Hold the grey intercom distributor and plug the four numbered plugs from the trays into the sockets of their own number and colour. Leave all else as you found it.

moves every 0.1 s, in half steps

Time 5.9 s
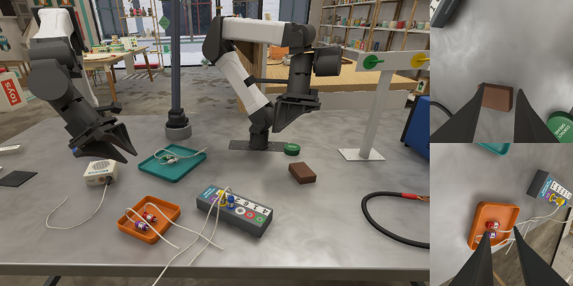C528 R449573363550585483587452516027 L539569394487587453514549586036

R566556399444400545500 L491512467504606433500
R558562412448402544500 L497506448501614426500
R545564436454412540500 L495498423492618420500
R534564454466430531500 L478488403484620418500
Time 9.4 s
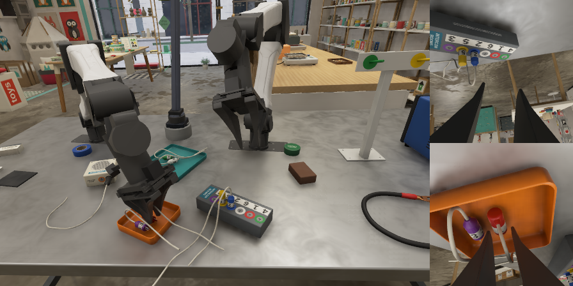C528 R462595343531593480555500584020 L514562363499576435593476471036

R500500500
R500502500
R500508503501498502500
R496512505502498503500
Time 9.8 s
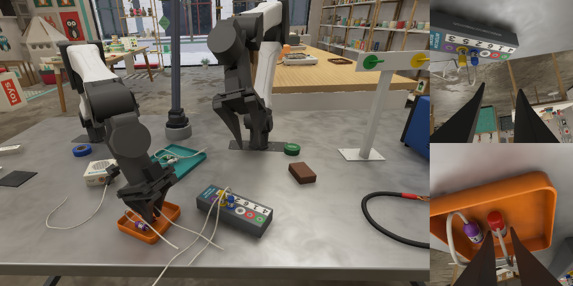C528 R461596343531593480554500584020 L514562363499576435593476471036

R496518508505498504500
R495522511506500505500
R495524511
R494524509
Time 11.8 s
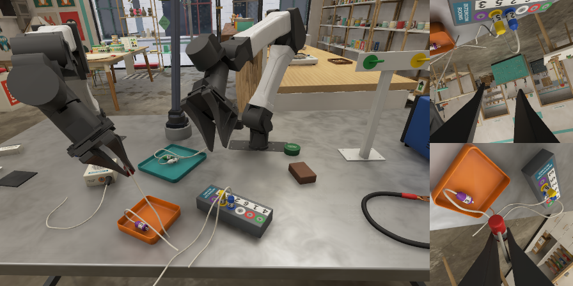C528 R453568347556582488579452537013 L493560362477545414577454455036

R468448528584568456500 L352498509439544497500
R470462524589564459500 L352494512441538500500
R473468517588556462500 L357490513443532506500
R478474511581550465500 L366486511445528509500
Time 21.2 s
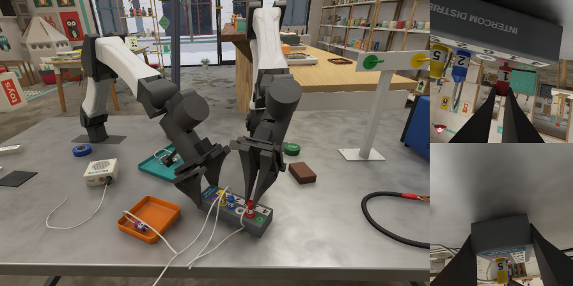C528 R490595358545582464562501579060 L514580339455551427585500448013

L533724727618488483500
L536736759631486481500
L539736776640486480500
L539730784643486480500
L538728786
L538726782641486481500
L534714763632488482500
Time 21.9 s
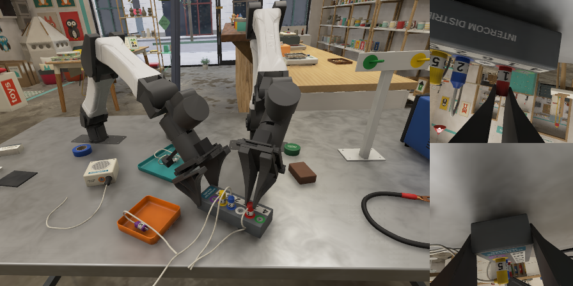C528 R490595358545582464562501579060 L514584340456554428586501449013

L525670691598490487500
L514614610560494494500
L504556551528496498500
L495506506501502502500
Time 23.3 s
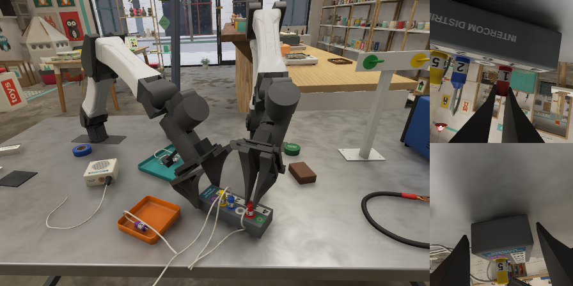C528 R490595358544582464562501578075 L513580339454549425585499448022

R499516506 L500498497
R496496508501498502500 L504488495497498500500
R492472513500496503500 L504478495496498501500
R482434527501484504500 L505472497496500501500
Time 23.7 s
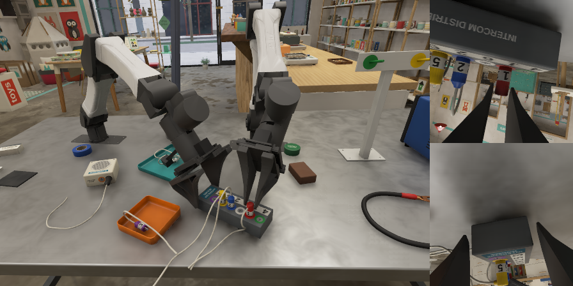C528 R489594358544583465561501579075 L513580339455549425585499448019

R474398546500470507460 L504464499493502500500
R462384571501450512460 L506448505
R451390593502434516460 L507432517492502496500
R442410612503424518478 L503418525490504493500
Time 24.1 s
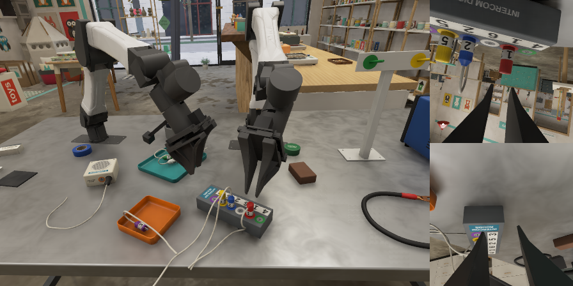C528 R481580371543588480535504594027 L514572341454547425585497447019

R434436625504420517500 L498410531489506488517
R428472637509416516500 L490408534487508485500
R429500638512414514500 L478408535483510480500
R440528626511414509500 L463416531477512477500
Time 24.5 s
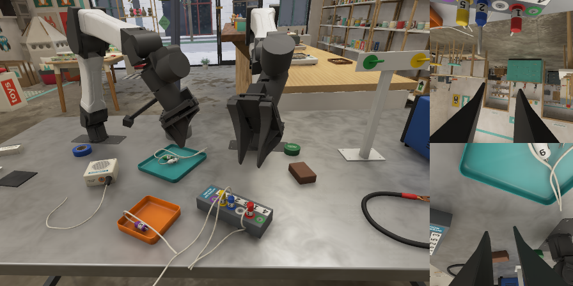C528 R470576392539592504486502599027 L512558347455546423581485444036

R453544607511420502500 L450426526473514475500
R468556576510440500500 L444456518471514476500
R477560551510462500500 L445482512472512478500
R488546528506480498500 L459498507478508483500
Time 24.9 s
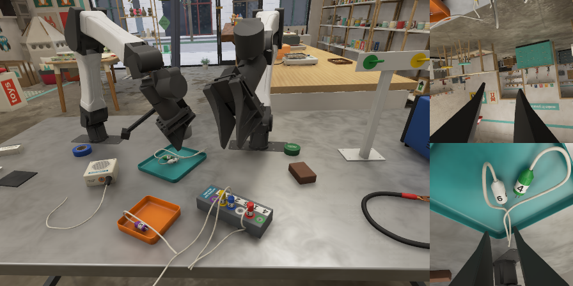C528 R464586403533592522455495589027 L503551349455539420574466442036

R497526517503490498500 L476506505
L490506503
R502504506 L496502501496502498500
hold
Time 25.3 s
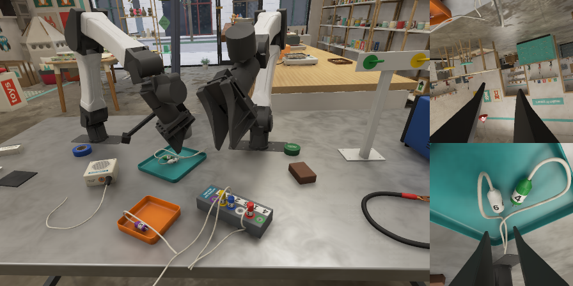C528 R464588404533592523453495588027 L501552350455538419572462442036

L498502501
R503502505502498499496
R500500500
R498502494503500500500
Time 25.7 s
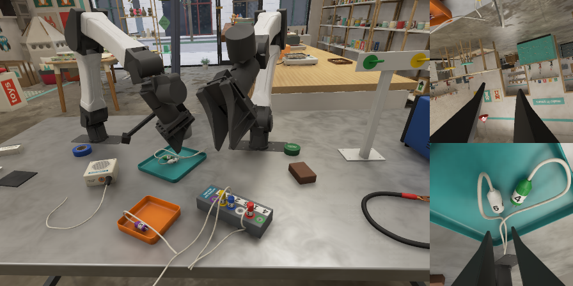C528 R464588404533592523453495588023 L500552350455538419572462442036

R497510495504498502500
R495520493505496504500
R497530495505498504500
R499536498
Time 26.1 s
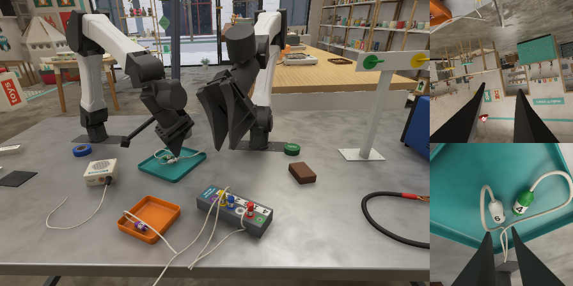C528 R463591403530592524452492588023 L500552350455538419572462442036

R501536502
R498536504
R495532503
R497526502
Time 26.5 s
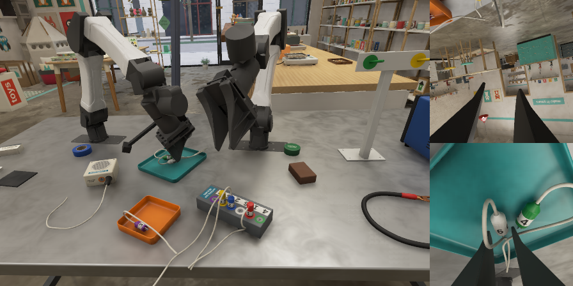C528 R463595403530592524452493588023 L500552350455538419572462442036

hold
R500512503
hold
R498510504504498499477
hold
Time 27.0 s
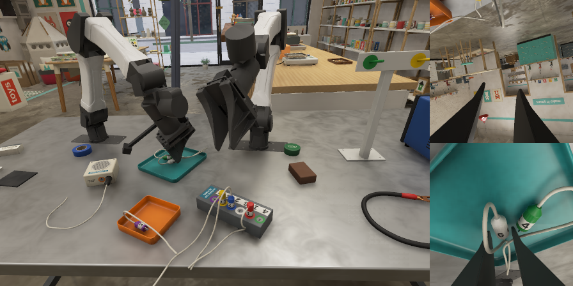C528 R463596403530592524452493588016 L500552350455538419572462442036

hold
hold
R497510502
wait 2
R500490500502500499500
R504466495499500496500 L498500501
R505430489502504496500 L497500502497502500500
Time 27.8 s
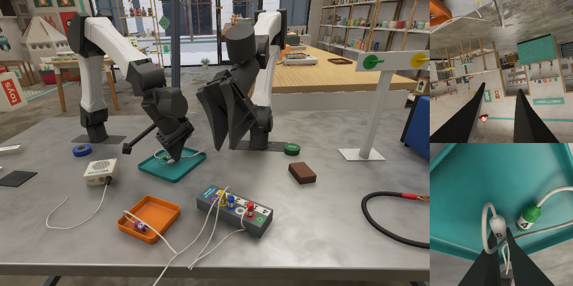C528 R463595403530592525452492587013 L500552350455538419572462442036

R506396481504514495500
R508380473516536498500 L496502505498502497500
R506384467528560502500 L496504508499502496500
R503400459542580504500 L495504511499504496500
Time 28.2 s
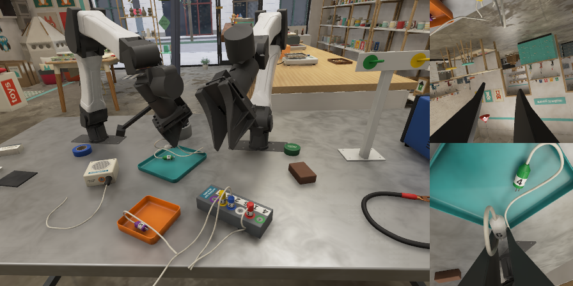C528 R463578399534590526468485593013 L500552350455538420571461441036

R501420453553594509500 L496504512499504496500
R499438450561598511500 L489504520495506493500
R498448445563600509500 L479506529492508489500
R499454440566600507500 L470506544490512485500
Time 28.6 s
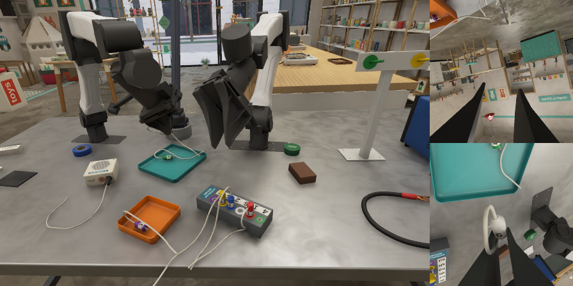C528 R463566391546583532522455587013 L498552353453538420568458440036

R500458434565598505500 L464504553487514482500
R503464432568596503500 L458502559485516482500
R503470432571592504500 L452502563483518480500
R504484436574588504500 L447500567483518483500
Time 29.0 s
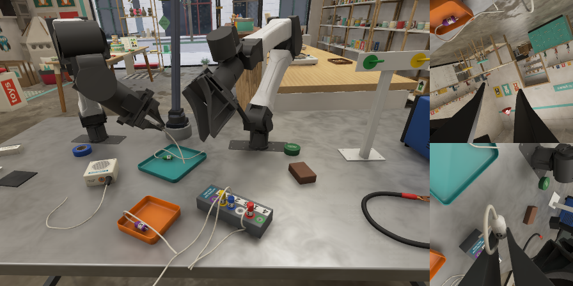C528 R463559381562572531561431539013 L490551362450535421559446439036

R503492439576582503500 L442496570481518484500
R503492452569572500500 L435500571480520485500
R500492466560560499500 L431502566478520483500
R500492473548548498500 L433502557480518485500
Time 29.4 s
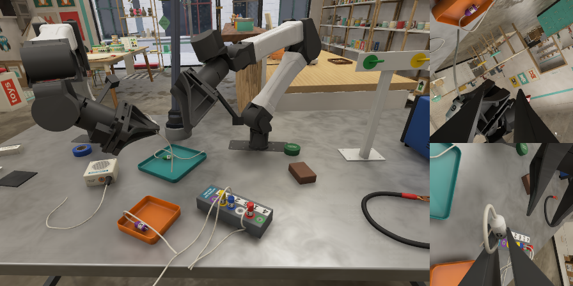C528 R464557372574561528567428480013 L479551373444531423547435440036

R499486481538538498500 L434496549479516488500
R500478490524526495500 L441490537483514493500
R499476496512514496500 L448486527485512496500
R499480498 L463488517
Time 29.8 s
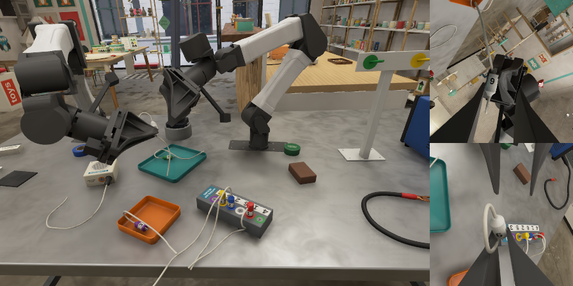C528 R464558369578557526562435456013 L469549380439526425538427443036

L476488507493504500500
L486486500
hold
hold
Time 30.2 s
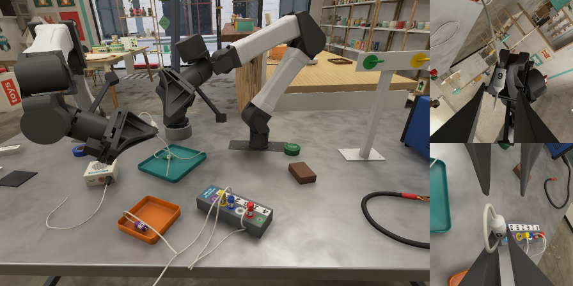C528 R464558369578557526562435456013 L467549381438525426536425444036

hold
L494488495498498504494
L492488489498496504489
L482490486496496505500
L473490482496498508500
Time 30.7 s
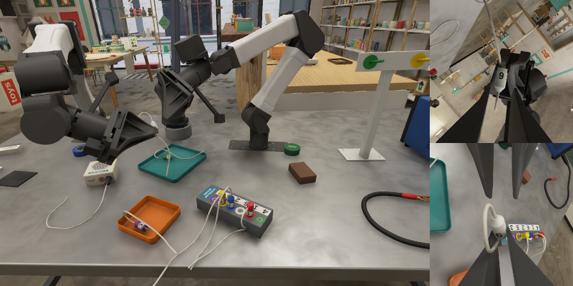C528 R464558369578557526562435456013 L466550380438525425537425445025

L471490479496498508500
L471490479496498508500
L475492481
L477492485
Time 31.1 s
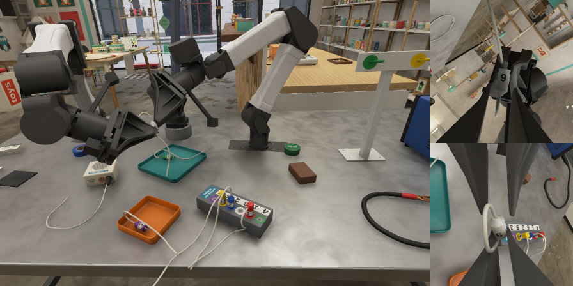C528 R464558369578557526562435456013 L461550377438521424539425447025

L482490488
L486490490
hold
hold
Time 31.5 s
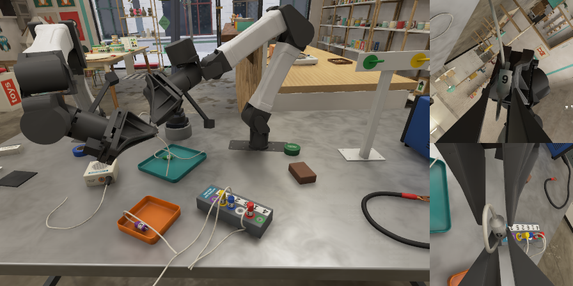C528 R464558369578557526562435456013 L460550376439521424540425447025

hold
L495490496498500501475
hold
hold
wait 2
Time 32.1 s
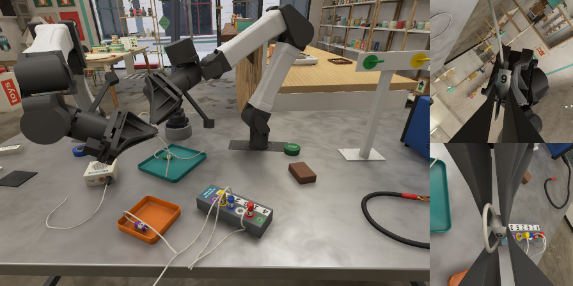C528 R464558369578557526562435456013 L460550376439521424540425447013

hold
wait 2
R499482498499504496511
R497484500 L496492498
R494486495500502497500
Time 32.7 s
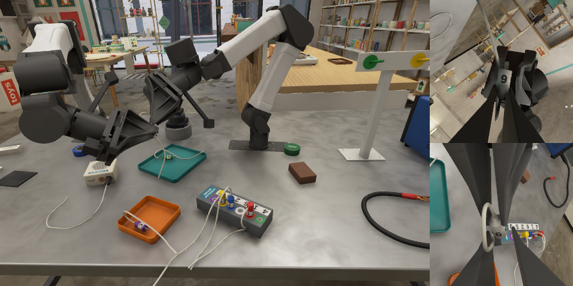C528 R464558369578557525562435455024 L460550376439521424540425447013

R486486490
R469474478499500496500
R452462460495504493500
R444452452488508494500
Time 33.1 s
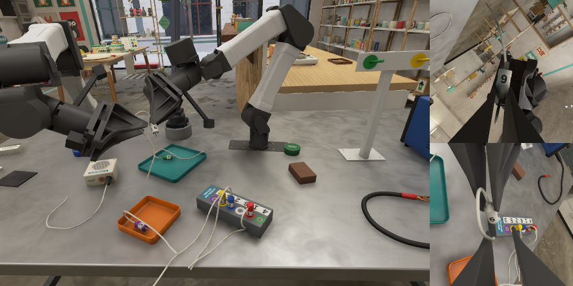C528 R458552365579557522560433456024 L460549376439521424540425447013

R444444452479512495500 L496492498500500503500
R450440450468512493500 L499484496502500503500
R460442450459510494540 L506474488505500504500
R481440459441502500540 L524458461518496505500
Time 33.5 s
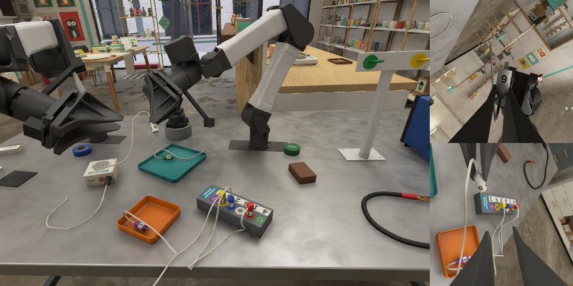C528 R451546357582557509556426463037 L460548375439523424540426445013

R504440470426492506540 L545446432531492505500
R515448477418486512528 L570450402543488509500
R529458482417480517500 L587468387550486511500
R541470486419476523500 L602492384550484516500
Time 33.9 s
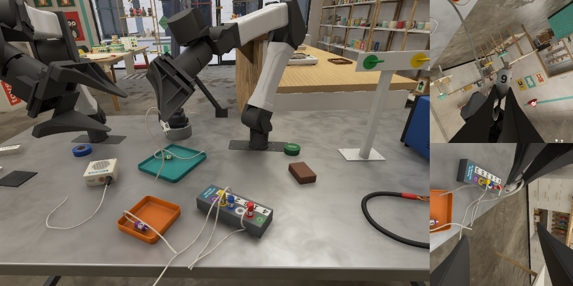C528 R454540353577562489563422502075 L472542358442538428547443432013

R551482489419472528500 L608516387551484520500
R571518494417462539500 L617546398550482526500
R591554497418452551500 L620570413548478533500
R601584507424446559500 L613586442543478536500
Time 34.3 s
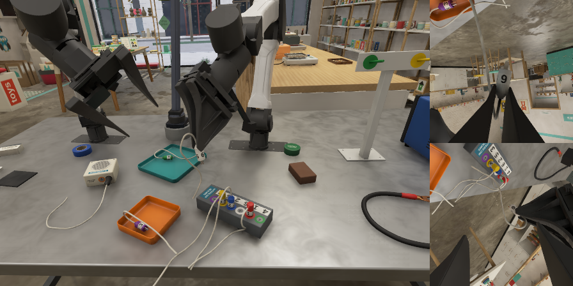C528 R466545352565572475572451549075 L491550341442549435561472425013

R600610513437448559500 L601592466535478536500
R591630514448456554500 L578594489528484532500
R584638514456464546500 L557590504522488524500
R570644519470476534500 L540580511514492517500
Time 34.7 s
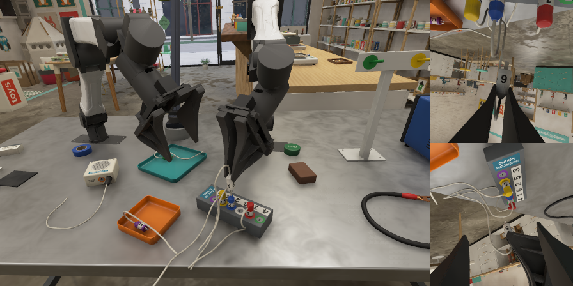C528 R481564354551579465565492576075 L504565339440548437570494429013

R557636518481486521500 L530572515
R544620518 L524566517
R532604511498498504500 L521562519
R522590507 L515546514
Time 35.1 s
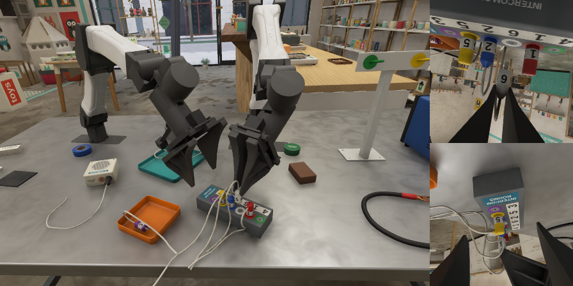C528 R489581357548579462562500579075 L508575342439548437571498430013

R513586505 L510530510
R510584503
R507580507
R506564508 L501508502
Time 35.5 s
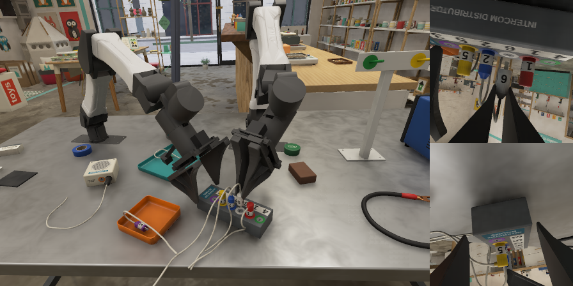C528 R490592357548579462562500578075 L509577342439548437571498430013

R503546508502502503460
R501530504501502502460
R500522503501500502460
R500520503501500502490
R501520504500500503490
R501520504500500503490
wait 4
L502508499500500500500
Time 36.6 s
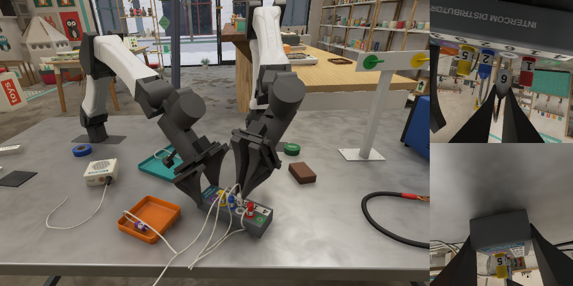C528 R491594357548579462562500578060 L509577342439548437571498430013

L502510496
L504510495502498499500
L502512496
L502510496
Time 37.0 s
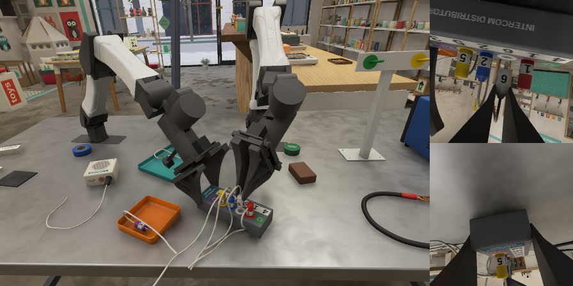C528 R491594357548579462562500578060 L508578342440548437572498430013

L504510495502498499500
L509508491500496497500
L509508491500494497500
L500510503503500500500
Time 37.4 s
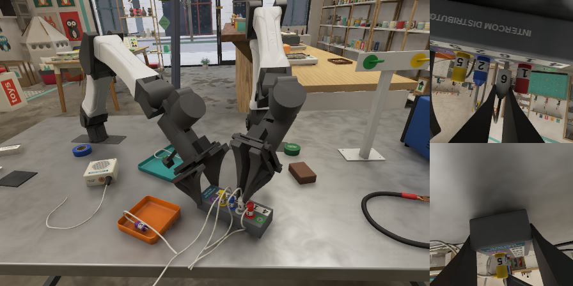C528 R491594357548579462562500578060 L509579342441549436572498431013

L490514514509506506500
L489516515
L494516512
L504514499503496498500
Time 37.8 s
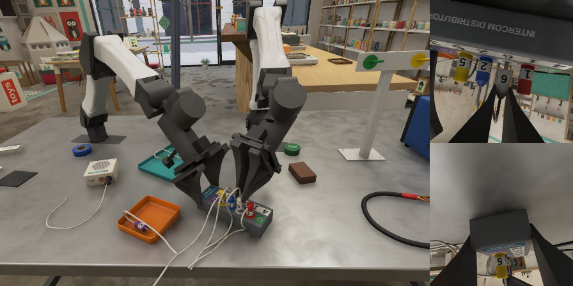C528 R491594357548579462562500578060 L508579342439549438571499430013

L513518494503492493500
L515538511513492494500
L511560534525496494500
L511562539527496496500
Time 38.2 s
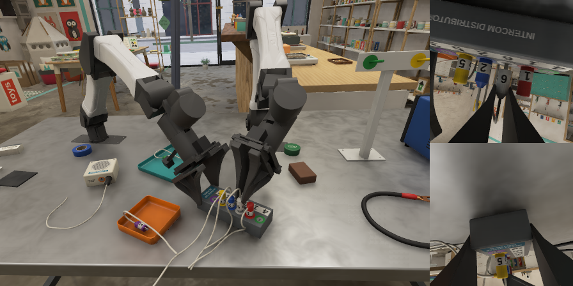C528 R491594357548579462562500578060 L509580342439549438572500430013

L511560539527496496500
L509560537
hold
L511566544529494496500
L518598573546490492500
L524636610565488488500
L535672657588484482500
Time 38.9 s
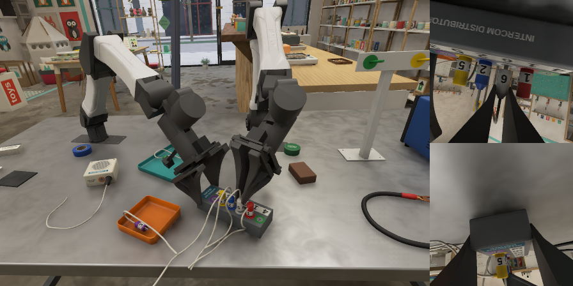C528 R491594357548579462562500578060 L509581342440550438572500430013

L540702699609480477500
L544716726622480475500
R500520503 L550714744629480475500
L549708749628480473500
L549710752631480474500
L548708748629480475500
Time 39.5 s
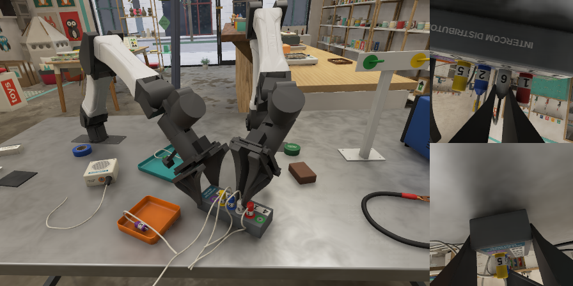C528 R491594357548579462562500578060 L509584344441552438573501431013

L545696730620482476500
L533654668591486483500
L519604599555490491500
L509550547527494496500
L501506509504498502500
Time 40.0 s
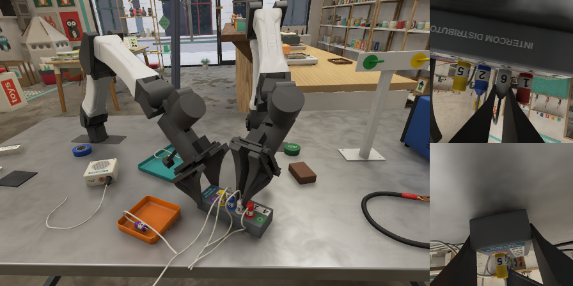C528 R491594357548579462562500578060 L508581342440548437572498430013

L497478490492502503500
L492460479483504504500
L495476486490502503500
L500498497498500501500
L502502499500498500500
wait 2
R500518503502500503515 L502502499500498500510
R498514504 L500500497500500500506
R495496506500500503500 L502492496498500501500
